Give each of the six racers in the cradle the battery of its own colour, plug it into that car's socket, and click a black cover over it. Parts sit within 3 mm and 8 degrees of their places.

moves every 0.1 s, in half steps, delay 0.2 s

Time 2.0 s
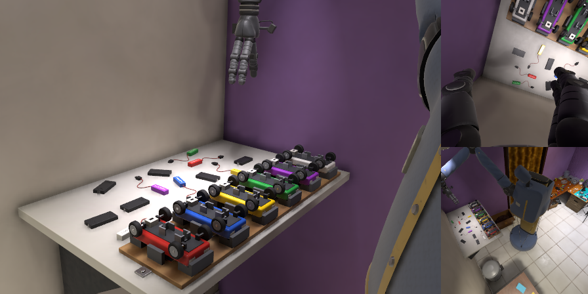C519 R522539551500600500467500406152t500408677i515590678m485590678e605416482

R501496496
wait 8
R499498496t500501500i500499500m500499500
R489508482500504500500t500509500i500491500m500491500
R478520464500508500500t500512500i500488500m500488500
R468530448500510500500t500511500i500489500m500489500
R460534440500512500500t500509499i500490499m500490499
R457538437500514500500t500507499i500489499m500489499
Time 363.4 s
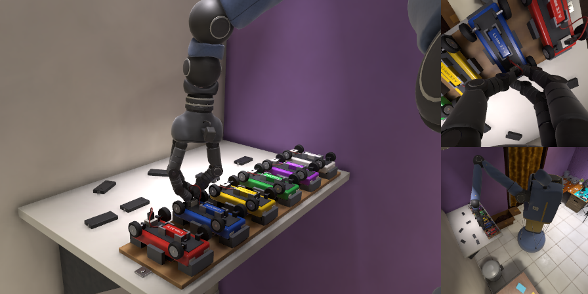C519 R489590441493599491406491467000t500494673i515516678m485500674e583438457

R503500497
hold
hold
R506500495
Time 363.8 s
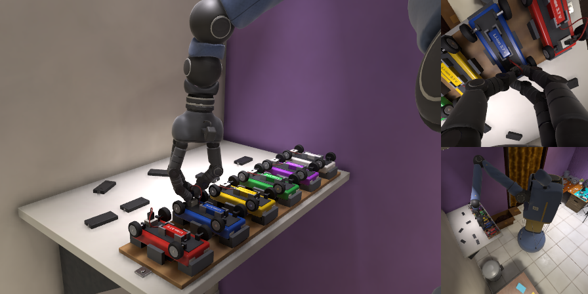C519 R489590441493599491406491467000t500494673i515516678m485500674e583438457

hold
R506500495
hold
hold
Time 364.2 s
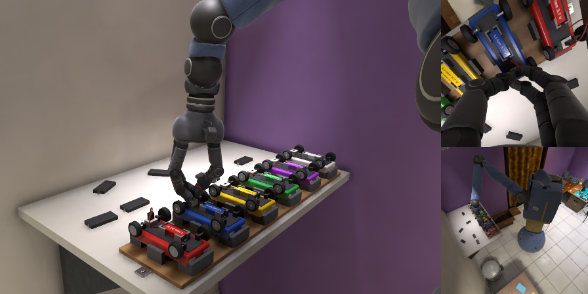C519 R489590441493599491406491467000t500494673i515516678m485500674e583438457

hold
R504500495
R506500495
hold
hold
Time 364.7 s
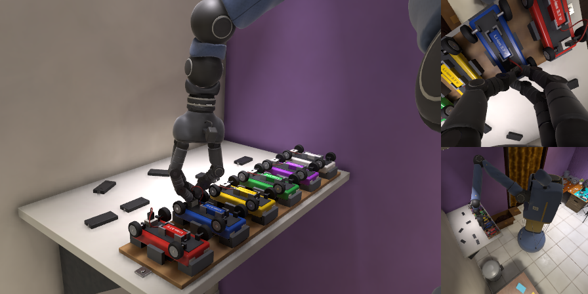C519 R490590440493599491406491467000t500494673i515516678m485500674e584438457

R503500497
hold
hold
R500500500
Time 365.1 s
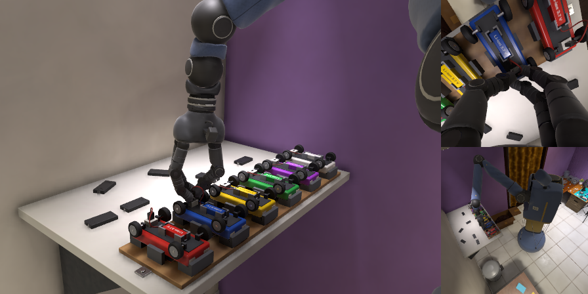C519 R490590440493599491406491467000t500494673i515516678m485500674e584438457

R498500501
hold
hold
hold
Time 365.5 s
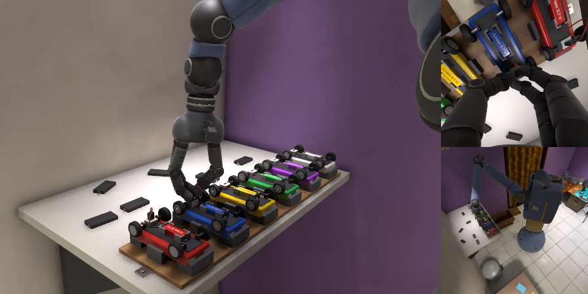C519 R489590441493599491406491467000t500494673i515516678m485500674e583438457

R501498498t500522488i500472488m500487494
R501498496t500517491i500476490m500491495
R501498496t500512495i500481493m500495498
Rt500508497i500485494m500499499
Rt500506498i500487495m500501500
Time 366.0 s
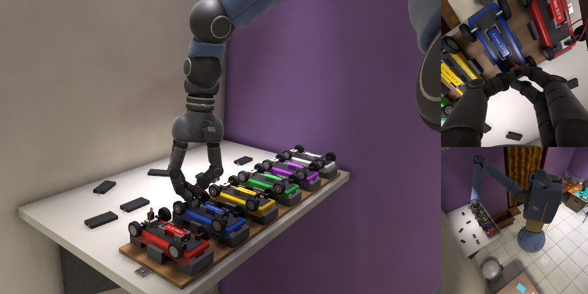C519 R489590441493599491406491467000t500493674i515516679m485500674e583438457

Rt500505498i500488496m500502501
Rt500504499i500489496m500502501
Rt500503499i500490496
Rt500502500i500493498
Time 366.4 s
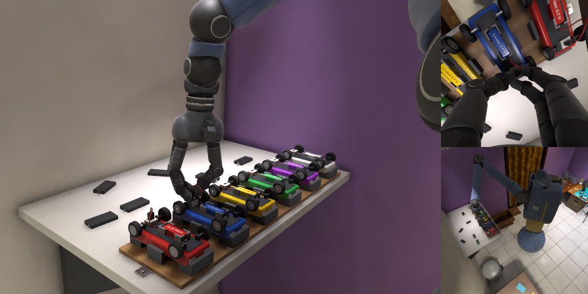C519 R489589441493599491406491467000t500492675i515517679m485502675e583438457

Rt500501499i500497499m500501500
R502498499t500499500i500501500
Rt500498500i500502500m500502500
Rt500497500i500503499m500504500
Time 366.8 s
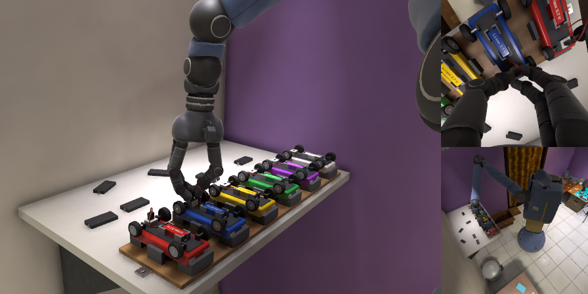C519 R489589441493599491406491467000t500491675i515517679m485502675e583438457

Rt500495500i500503499m500506500
Ri500503500m500505501
Rt500497500i500501500m500504501
Rt500498500i500498500
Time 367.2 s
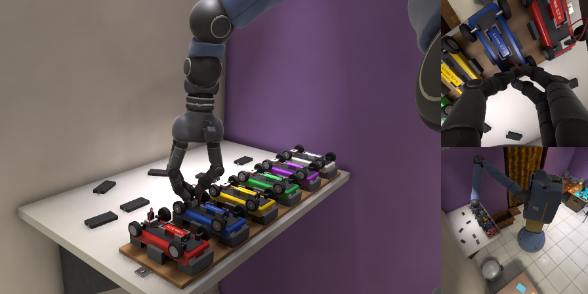C519 R489590441494599491406491467004t500487675i515521679m485507675e583438457

hold
R499494498t500498501i500497500m500505501
R495492496498502501500t500497502i500498500m500506502
R495490496495502503500i500498499m500506502
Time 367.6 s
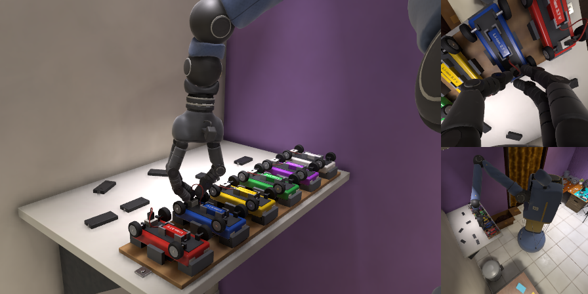C519 R489590441494599491406491467006t500486675i515520679m485509675e583438457

R499492498494500505500t500498501m500505502
R501494498496500505500
R502496499497500503500t500499500i500499500
hold
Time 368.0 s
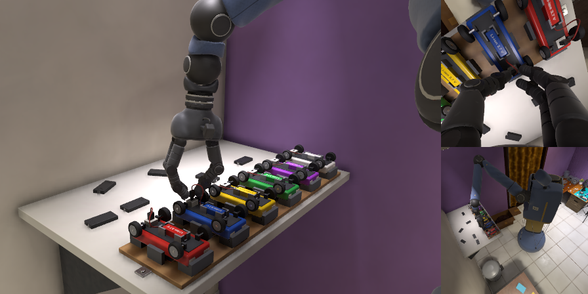C519 R488588440491599488406487468011t500483677i515517678m485516678e586438457

hold
hold
hold
hold
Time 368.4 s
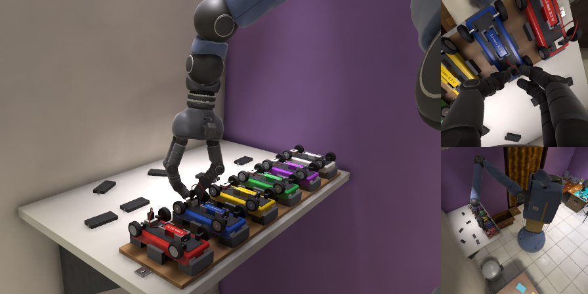C519 R488588440491599487406487468012t500482677i515517678m485516678e586438457

hold
hold
R501496496505500497500
R499498496508500494500
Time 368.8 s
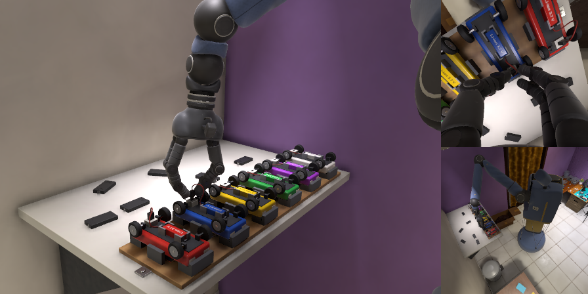C519 R488588440491599487406487468012t500482677i515517678m485516678e586438457

R501498496508500494500
R501498498
hold
hold
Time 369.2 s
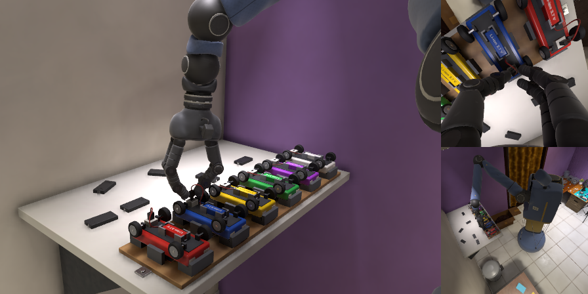C519 R488588440494599492406491467012t500482677i515517678m485516678e582438457

Rt500505500i500495500m500495500
hold
Rt500505500i500495500m500495500
Rt500499500i500500499m500495500
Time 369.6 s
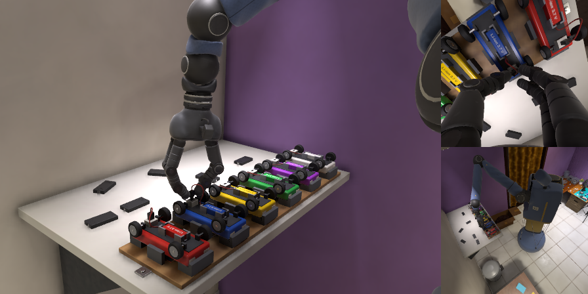C519 R488588440494599492406491467008t500484677i515515678m485515678e582438457

Ri500500499m500495500
Rt500505498i500496498m500498499
Rt500519492i500485495m500490495
Rt500530485i500476490m500481490
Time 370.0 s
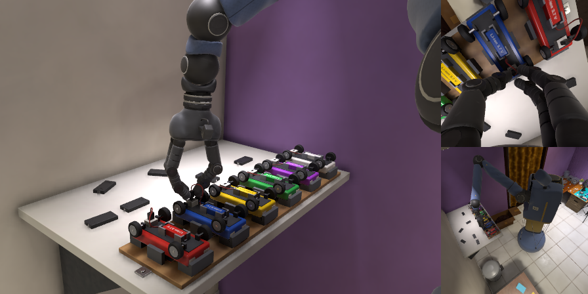C519 R488588440494599492406491467004t500484677i515514678m485508678e582438457

Rt500532481i500471486m500478488
Rt500528483i500469484m500483490
Ri500467484
hold
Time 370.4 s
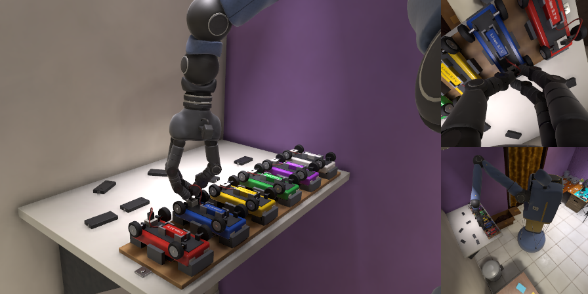C519 R488588440494599492406491467000t500492674i515515679m485500674e582438457

R502496499t500527484i500467483
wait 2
R503500497
R503502497
R502502499
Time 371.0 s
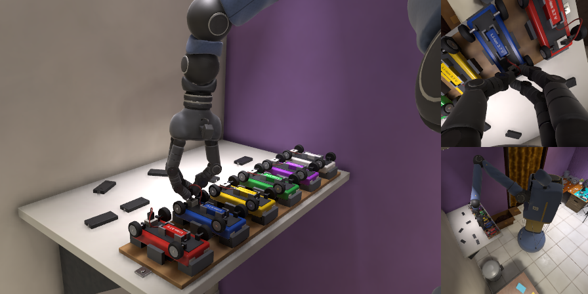C519 R488589440494599492406491467000t500492674i515515679m485500674e583438457

hold
hold
Rt500526485i500466483m500485492
hold
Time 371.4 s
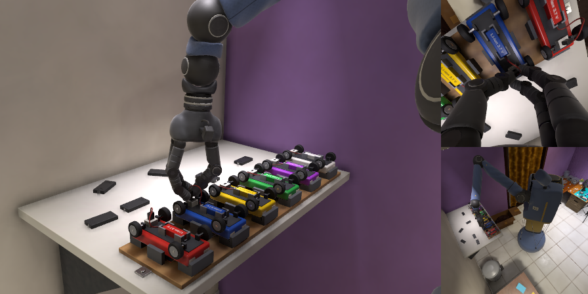C519 R488589440494599492406491467000t500492674i515515679m485500674e582438457

hold
hold
R505496497
R507496498
R507498498
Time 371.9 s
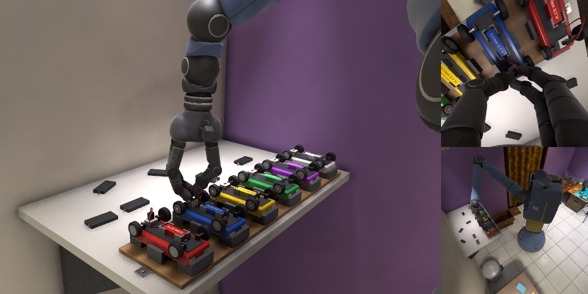C519 R488589440494599492406491467000t500492675i515515679m485500674e583438457

hold
R502498499
Ri500466482
hold
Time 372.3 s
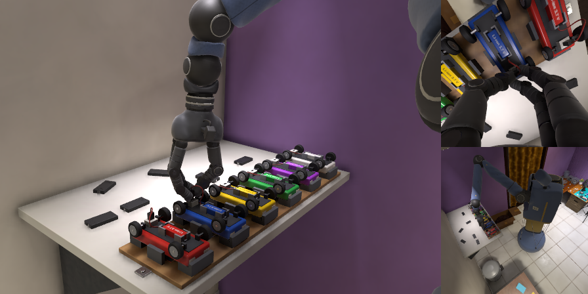C519 R489589440494599492406491467000t500492675i515515679m485500674e583438457

hold
hold
R502500499
R502502499t500525486i500465481
R502502499
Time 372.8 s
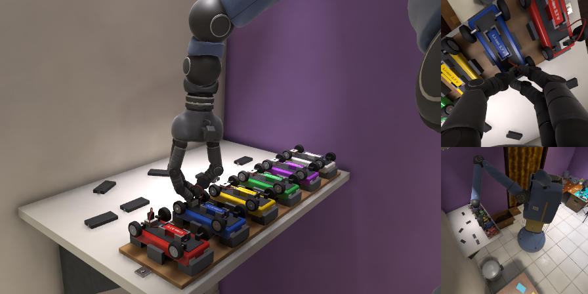C519 R489589440494599492406491467000t500492675i515515679m485500674e583438457

hold
hold
R502502499
R502502501
R498502499
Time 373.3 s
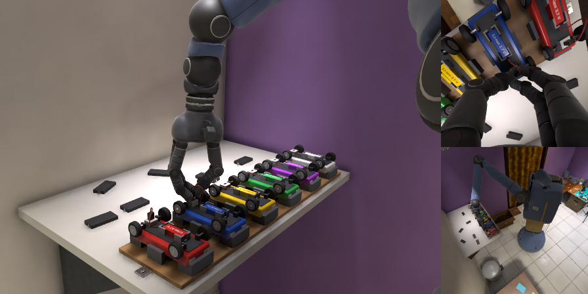C519 R489589440494599492406491467000t500491675i515514678m485500674e583438457

R497504495
R503504497e493502502
R507504498
R505504497
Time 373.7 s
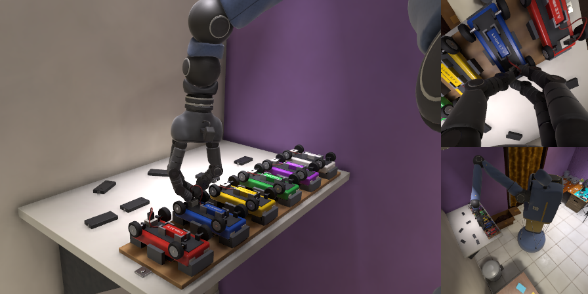C519 R489590440494599491406491467000t500491675i515514678m485500674e582438457

R501504498
hold
hold
R501502496t500523488i500468483m500487492
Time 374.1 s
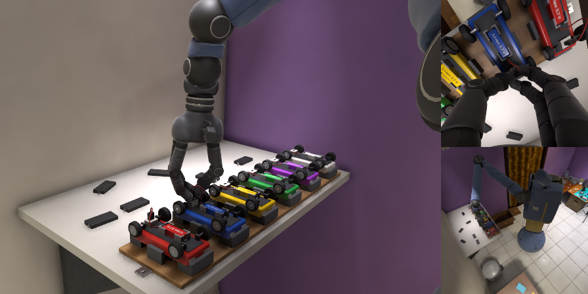C519 R489590440494599491406491467000t500491675i515514678m485500674e582438457

R501498496t500517492i500472486m500491495
Rt500512495i500476488m500495497
Rt500507498i500480491m500499500
Rt500505498i500484493m500501500
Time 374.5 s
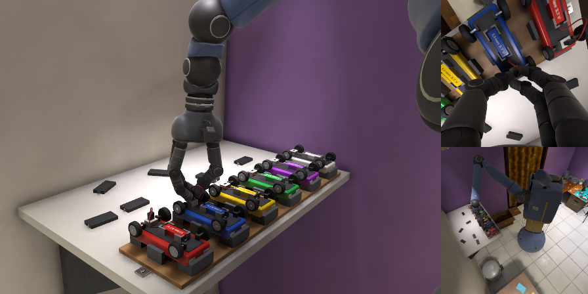C519 R489589440494599491406491467000t500491675i515514678m485500674e582438457

Rt500504499i500486495m500502501
Rt500504499i500488495m500503501
Rt500503499i500489496m500503501
Rt500502499i500492497m500502501
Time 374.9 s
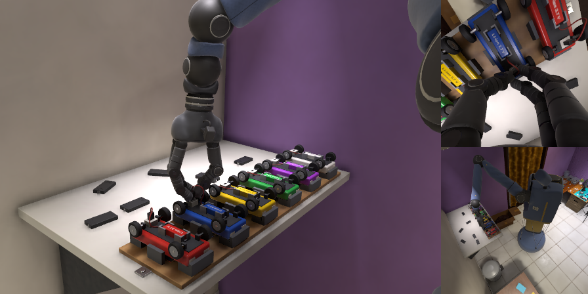C519 R489589440494599492406491467000t500489676i515514678m485503675e582437457

R501500498t500501500i500497499m500499500
R501498498t500499500i500501500m500499499
Rt500498500i500502500m500501499
Rt500497500i500503500m500503500
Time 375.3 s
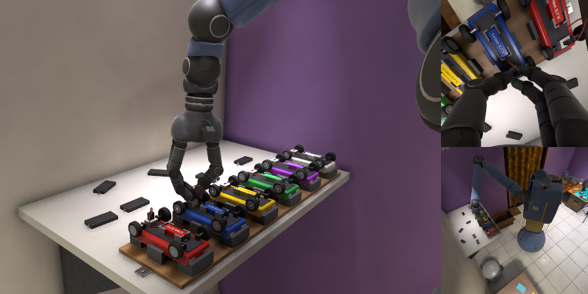C519 R489589440494599492406491467000t500488676i515515679m485504675e582437457

Rt500496500i500504500m500505500
Rt500495500
Ri500502500
Rt500496500i500498499
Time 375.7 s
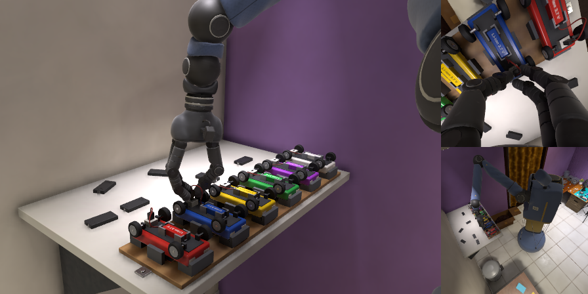C519 R489589440494599492406491467005t500485676i515519679m485507675e582438457

Rt500497501i500498500
R501496498i500498500
R499494498500502500500
R500492500494502505500
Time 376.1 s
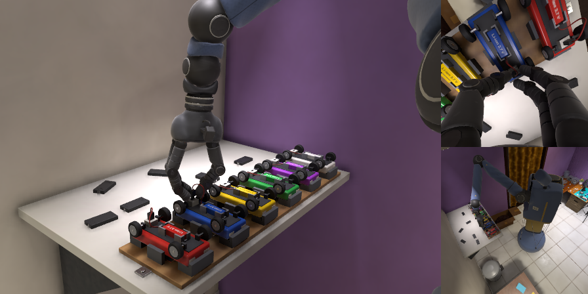C519 R489589440494599492406491467008t500482676i515518678m485508675e582437457

R502490501486502512500m500504501
R505492504480500517500t500501500m500506502
R505494504480500517500m500507503
R502496501486500512500i500499500
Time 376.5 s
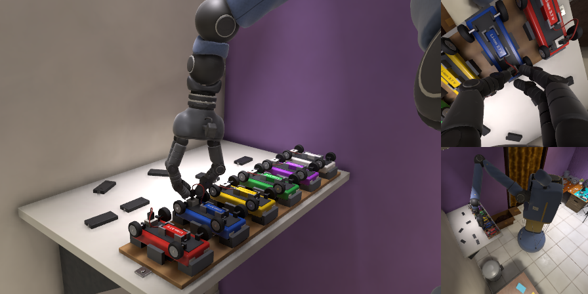C519 R488588441487598483407482469010t500481677i515518678m485511676e590439457

Rm500503501
R501498498
Rt500499500m500501500
hold
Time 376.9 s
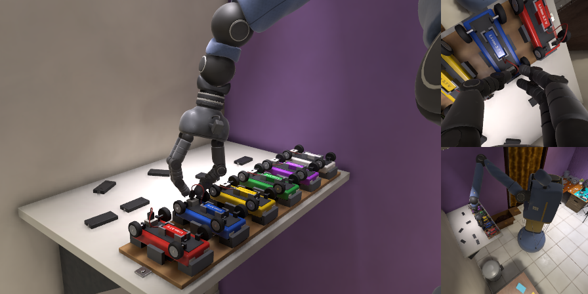C519 R488588441482596477408475470011t500482676i515517678m485516678e595441457

hold
R501496496506502494500
R499496496514502488500
R496496493517502486500
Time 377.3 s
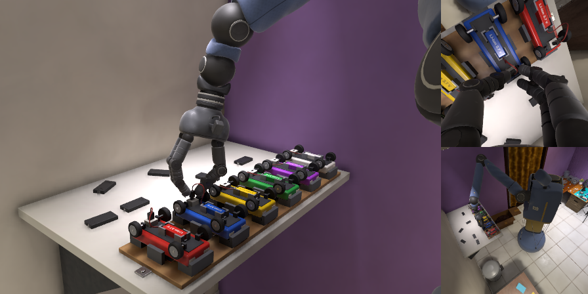C519 R489588441483596479407477471012t500481676i515517678m485516678e594440457

R495496494516502488500
hold
hold
hold
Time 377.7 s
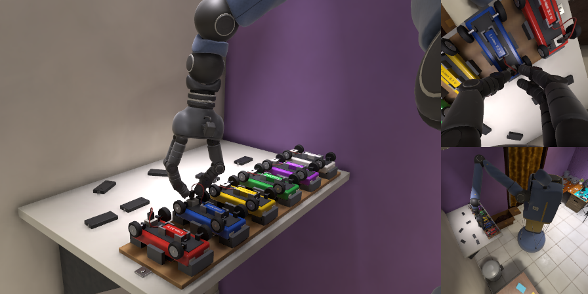C519 R488588441491599489405488470012t500481676i515517678m485516678e586438457

hold
hold
hold
R503496497
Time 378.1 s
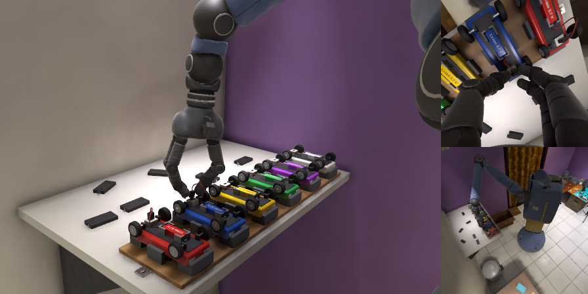C519 R488588441491599489405488470012t500481676i515517678m485516678e586438457

hold
hold
hold
Rt500505500i500494499m500496500
